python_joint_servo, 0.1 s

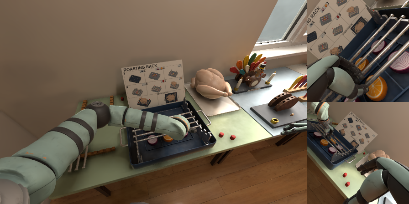R joints 16 68 10 105 124 -93 9, 441 -368 252, -5 19 -98, 77 64 9, 80, tips 12 -7 104, 17 85 105, 3 85 106. L joints 72 29 -80 95 74 -116 154, 499 57 77, 0 0 -100, -86 -51 0, 10, tips 13 -26 105, 19 -49 103, 4 -49 102. Torso joints 257. Base. Head 16 37. Camera 135 21 629, 70 22 -68, 27 -96 -3
right.servo_j([0.280, 1.179, 0.181, 1.832, 2.166, -1.623, 0.161])
right.gripper.move(0.080)
right.move_thumb(0.012, -0.007, 0.104)
right.move_index(0.017, 0.085, 0.105)
right.move_middle(0.003, 0.085, 0.106)
left.servo_j([1.259, 0.503, -1.403, 1.666, 1.288, -2.024, 2.680])
left.gripper.move(0.010)
left.move_thumb(0.013, -0.026, 0.105)
left.move_index(0.019, -0.049, 0.103)
left.move_middle(0.004, -0.049, 0.102)
torso.move(0.257)
base.move(0.000, 0.000, 0.000)
head.move(0.276, 0.643)

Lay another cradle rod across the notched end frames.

right.servo_j([0.281, 1.180, 0.180, 1.835, 2.165, -1.622, 0.163])
right.move_thumb(0.012, -0.007, 0.105)
left.servo_j([1.282, 0.609, -1.366, 1.793, 1.337, -2.037, 2.623])
left.gripper.move(0.014)
left.move_thumb(0.013, -0.024, 0.105)
left.move_index(0.019, -0.052, 0.105)
left.move_middle(0.004, -0.052, 0.104)
